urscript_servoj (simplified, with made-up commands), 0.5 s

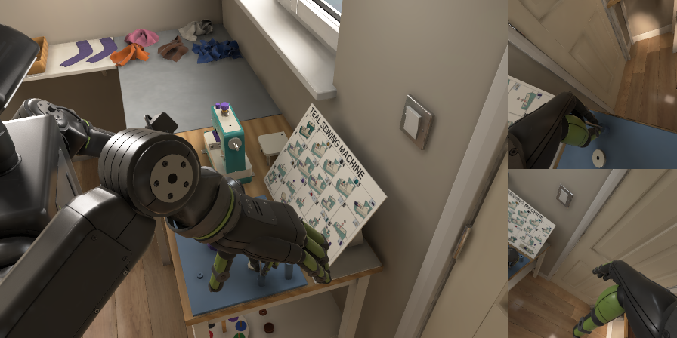R joints 8 118 32 111 -67 82 -146, 360 -336 510, 0 0 -100, 100 0 0, 96, tips 15 -12 123, 21 106 124, 4 106 125, -13 107 122, -28 104 102. L joints 45 22 -63 100 38 -67 20, 460 -18 64, -2 1 -100, -71 71 2, 0, tips 15 -37 124, 17 -53 126, 7 -44 71, -10 -40 63, -21 -39 56. Torso joints 424. Base. Camera 261 -632 930, 22 73 -64, 96 -30 -1
right: servoj([0.1481, 2.0514, 0.5651, 1.9384, -1.1729, 1.4377, -2.5521])
right: rq_move(0)
right: set_thumb([0.015, -0.012, 0.123])
right: set_index([0.021, 0.106, 0.124])
right: set_middle([0.004, 0.106, 0.125])
right: set_ring([-0.013, 0.107, 0.122])
right: set_little([-0.028, 0.104, 0.102])
left: servoj([0.7829, 0.3798, -1.0993, 1.7497, 0.6684, -1.1765, 0.3558])
left: rq_move(255)
left: set_thumb([0.015, -0.037, 0.124])
left: set_index([0.017, -0.053, 0.126])
left: set_middle([0.007, -0.044, 0.071])
left: set_ring([-0.010, -0.040, 0.063])
left: set_little([-0.021, -0.039, 0.056])
set_torso([0.424])
set_base([0.000, 0.000, 0.0000])

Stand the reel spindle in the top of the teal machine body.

right: servoj([0.1481, 2.0525, 0.5656, 1.9390, -1.1724, 1.4374, -2.5510])
left: servoj([0.8808, 0.4428, -1.0105, 1.8805, 0.8029, -1.3310, 0.3647])
left: set_thumb([0.017, -0.048, 0.120])
left: set_index([0.019, -0.042, 0.122])
left: set_middle([0.007, -0.044, 0.065])
left: set_ring([-0.009, -0.040, 0.057])
left: set_little([-0.020, -0.040, 0.052])
set_base([0.000, 0.000, 0.0001])
